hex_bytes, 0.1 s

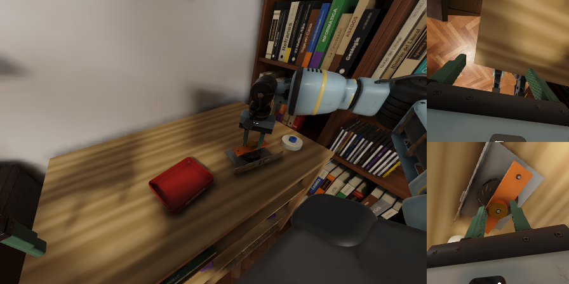R 148 381 453, -1 100 0, -93 -1 36, 42. L -329 286 48, 0 100 0, 82 0 57, 110. Base. Head -35 40. Camera 445, 0 64 77, 100 0 0

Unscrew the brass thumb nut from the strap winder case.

8038027FA8057F3AA29E7800800800800800800000800800800800800
